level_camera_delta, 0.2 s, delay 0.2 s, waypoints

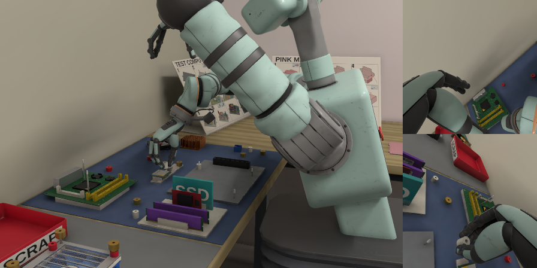R -96 381 1063, 0 100 -1, -91 -1 -41, 8, tips 13 28 105, 20 49 106, 6 48 105. L -69 106 1078, 0 100 0, 96 0 -29, 81, tips 13 10 103, 18 -89 104, 3 -90 105. Base. Camera 449, 0 27 96, 100 0 0

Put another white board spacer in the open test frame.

R527517473500502500492t501504499i499497499m500499499 L500500500500500500500 B501500500
